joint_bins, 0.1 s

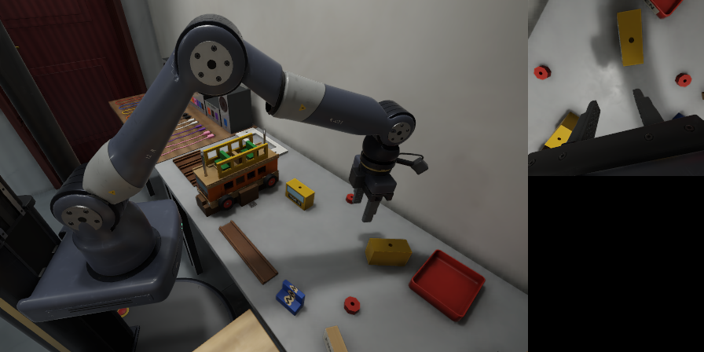R joints 3 51 57 0 72 1, 635 -25 146, -1 0 -100, -7 -100 0, 53. Torso joints 457. Base. Camera 337 -426 594, 12 78 -62, 99 -16 -2

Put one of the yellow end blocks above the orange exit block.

133 140 111 129 132 130 122 128 128 128 128
